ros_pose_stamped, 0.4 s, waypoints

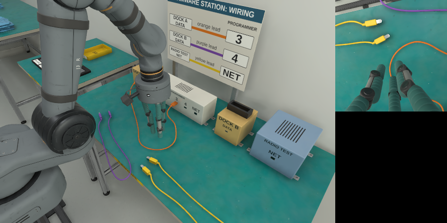R 462 -85 98, -1 -9 -100, -53 84 -8, 23. Base. Camera 114 -475 611, 55 54 -64, 70 -71 0
pose: {position: {x: 0.4620, y: -0.0852, z: 0.0978}, orientation: {x: 0.277, y: -0.960, z: 0.045, w: 0.016}}
gripper: {position: 0.0226}
base: {forward: 0.0000, left: 0.0000, turn_left: 0.000}

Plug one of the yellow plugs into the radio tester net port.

pose: {position: {x: 0.3865, y: -0.1388, z: 0.0929}, orientation: {x: 0.498, y: -0.864, z: 0.063, w: 0.033}}
